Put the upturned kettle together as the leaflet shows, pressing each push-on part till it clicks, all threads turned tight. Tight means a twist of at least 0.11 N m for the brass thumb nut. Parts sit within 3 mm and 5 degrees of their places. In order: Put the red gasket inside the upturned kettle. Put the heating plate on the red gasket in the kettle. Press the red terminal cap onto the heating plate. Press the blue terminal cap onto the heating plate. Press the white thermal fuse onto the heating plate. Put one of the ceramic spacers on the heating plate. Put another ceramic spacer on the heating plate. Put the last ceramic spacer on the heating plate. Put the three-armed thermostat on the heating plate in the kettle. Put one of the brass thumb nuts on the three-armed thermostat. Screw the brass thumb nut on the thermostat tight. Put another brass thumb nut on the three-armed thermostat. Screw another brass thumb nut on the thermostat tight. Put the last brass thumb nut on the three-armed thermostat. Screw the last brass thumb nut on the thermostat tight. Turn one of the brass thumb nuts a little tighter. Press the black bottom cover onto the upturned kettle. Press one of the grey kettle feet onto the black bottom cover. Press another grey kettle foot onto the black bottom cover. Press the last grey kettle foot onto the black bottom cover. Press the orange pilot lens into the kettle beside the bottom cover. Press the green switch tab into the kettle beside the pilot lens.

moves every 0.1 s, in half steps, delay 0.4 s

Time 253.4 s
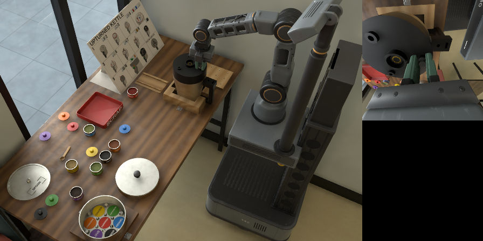C551 R521803569499600500594501466016e596725541

R500498500
R500496500
hold
hold
R500498502
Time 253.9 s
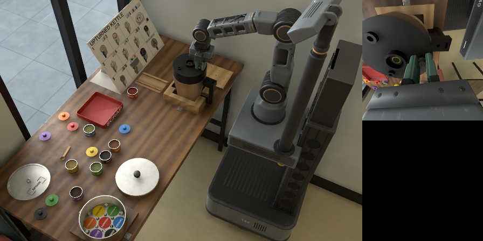C551 R521803569500600499594500466016e596725541

R500500502500500500510
R500500500500500500508
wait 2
R502498500
R501484502
R501466504500498500504
R500454516500490500500
R502450535500480500500
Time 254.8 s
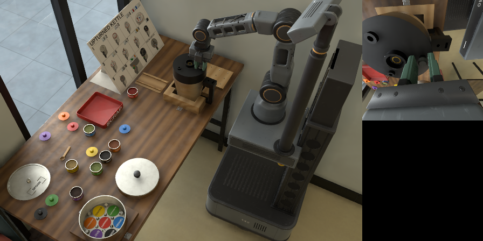C551 R521803569500600499594500466024e596725541

R502466566500464500500
R504488594500450500500
R504514604500444500500
R504532602502438500500
R504550596502436500500
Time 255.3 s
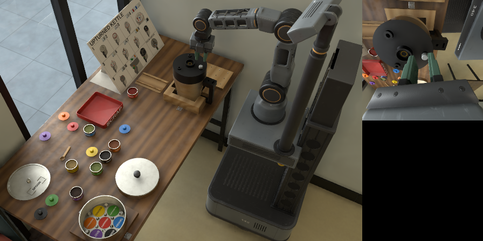C551 R521792575500600499597500477027e597725540

R505562590502436500500
R503574579502436500500
R502582568502438500500
R501590554502444500500
R501594537502452500500
